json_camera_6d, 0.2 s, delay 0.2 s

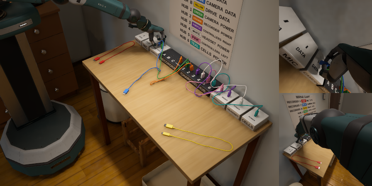R 114 -263 1517, 27 86 43, 85 -43 32, 3, tips 17 34 107, 19 57 107, 6 46 62. Base. Camera 897, -5 -73 -68
{"arm": {"position": [0.114, -0.263, 1.517], "rotation": [-0.455, -0.278, 0.846, 0.847, -0.428, 0.315], "gripper": 0.003, "thumb": [0.017, 0.034, 0.107], "index": [0.019, 0.057, 0.107], "middle": [0.006, 0.046, 0.062]}, "base": [0.000, 0.000, 0.000]}

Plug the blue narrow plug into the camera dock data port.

{"arm": {"position": [0.107, -0.267, 1.525], "rotation": [-0.467, -0.275, 0.840, 0.841, -0.430, 0.327], "gripper": 0.000, "thumb": [0.019, 0.048, 0.100], "index": [0.021, 0.043, 0.098], "middle": [0.006, 0.046, 0.062]}, "base": [0.000, 0.000, 0.000]}
